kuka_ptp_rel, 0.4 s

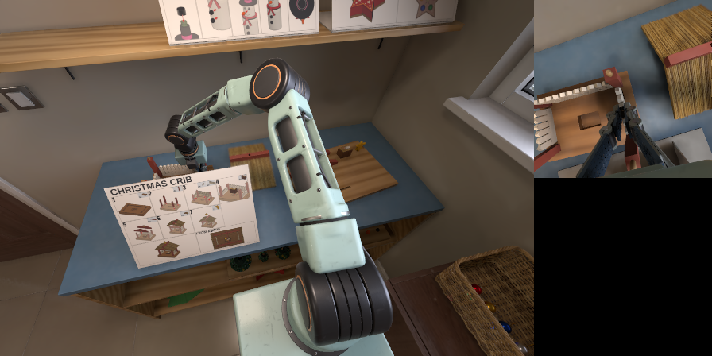R joints 5 64 48 86 -72 50 -105, 612 238 94, 26 -2 -97, -8 -100 0, 7. Torso joints 435. Base. Head -14 51. Camera -6 117 766, 61 -15 -78, -24 -97 0

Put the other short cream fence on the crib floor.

PTP_REL {A1 0.41, A2 0.34, A3 -0.44, A4 0.71, A5 -0.74, A6 -1.60, A7 0.72}
GRIP(0.2)
